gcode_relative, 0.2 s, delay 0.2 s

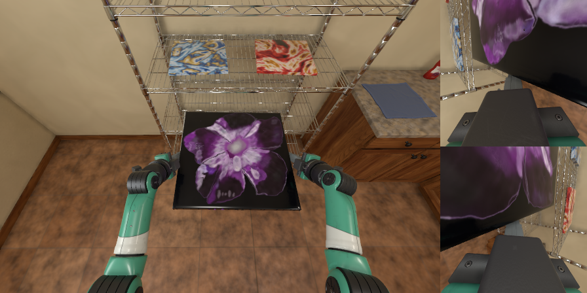R 623 -265 1166, 73 17 -67, 69 -19 70, 0. L 623 156 1169, 73 -17 -67, -69 -18 -70, 0. Base. Head 0 57. Camera 269 0 1783, 54 0 -84, 0 -100 0

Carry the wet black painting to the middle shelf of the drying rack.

T2 G91 G1 X0.0 Y0.0 Z0.0 A0.0 B0.0 C0.0 S0.1
M100 (base) 22.6 0.3 0.0
